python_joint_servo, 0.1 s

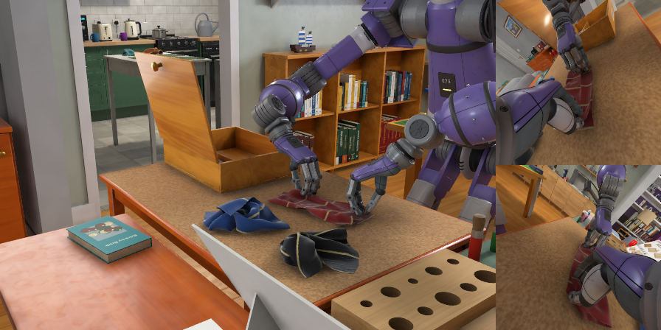R joints 66 33 -55 77 93 -68 -73, 477 -82 803, -1 11 -99, -11 99 11, 31, tips 15 25 124, 21 72 126, 4 70 126, -13 67 122. L joints 92 50 -107 108 42 -27 27, 449 99 801, 7 0 -100, -58 81 -4, 0, tips 14 -43 123, 22 -56 126, 3 -55 125, -13 -57 122. Torso joints 454. Base. Camera 1264 825 1239, -53 -79 -30, -83 56 -1
right.servo_j([1.146, 0.580, -0.968, 1.348, 1.623, -1.182, -1.275])
right.gripper.move(0.031)
right.move_thumb(0.015, 0.025, 0.124)
right.move_index(0.021, 0.072, 0.126)
right.move_middle(0.004, 0.070, 0.126)
right.move_ring(-0.013, 0.067, 0.122)
left.servo_j([1.604, 0.870, -1.870, 1.883, 0.728, -0.478, 0.478])
left.gripper.move(0.000)
left.move_thumb(0.014, -0.043, 0.123)
left.move_index(0.022, -0.056, 0.126)
left.move_middle(0.003, -0.055, 0.125)
left.move_ring(-0.013, -0.057, 0.122)
torso.move(0.454)
base.move(0.000, 0.000, 0.000)

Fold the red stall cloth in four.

right.servo_j([1.155, 0.586, -0.965, 1.370, 1.622, -1.191, -1.254])
right.gripper.move(0.043)
right.move_thumb(0.015, 0.018, 0.124)
right.move_index(0.021, 0.076, 0.125)
right.move_middle(0.004, 0.076, 0.125)
right.move_ring(-0.012, 0.075, 0.122)
left.servo_j([1.604, 0.876, -1.873, 1.887, 0.729, -0.473, 0.473])
left.gripper.move(0.034)
left.move_thumb(0.016, -0.021, 0.124)
left.move_index(0.021, -0.070, 0.125)
left.move_middle(0.004, -0.071, 0.125)
left.move_ring(-0.012, -0.068, 0.122)
